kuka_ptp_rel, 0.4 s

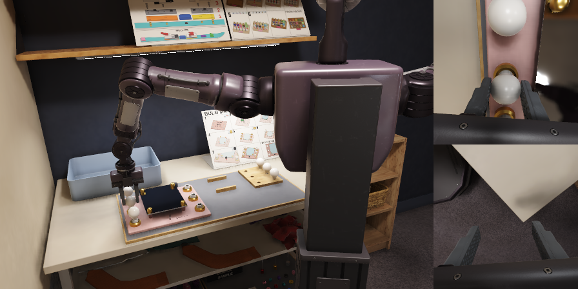R joints 102 46 -117 105 -71 4 65, 462 -218 921, 0 0 -100, 99 -14 0, 69. L joints 42 111 -90 88 -44 17 -81, 177 662 855, 0 0 -100, 41 -91 0, 38. Torso joints 760. Base. Camera -868 169 1459, 93 14 -34, 14 -99 -4

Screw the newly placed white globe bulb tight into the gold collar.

R: PTP_REL {A1 -0.17, A2 0.03, A3 -0.09, A4 -0.09, A5 0.19, A6 -0.12, A7 -0.12}
L: PTP_REL {A1 -8.70, A2 0.17, A3 4.40, A4 0.69, A5 4.64, A6 1.52, A7 -47.13}
L: GRIP(35.6)
SET_torso({t1 1.5})
